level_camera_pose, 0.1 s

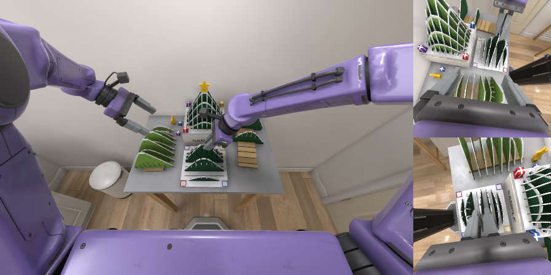R 5 451 287, -47 88 1, 1 -1 100, 13. L -210 369 340, 65 76 -1, -1 0 -100, 94. Base. Head 0 54. Camera 1502, 0 81 58, 100 0 0
R501613322453588501501499600013 L448592335565576499499500400094 B500500500 E500500

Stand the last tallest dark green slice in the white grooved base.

R502604322453588501501499600013 L447592335 E501499
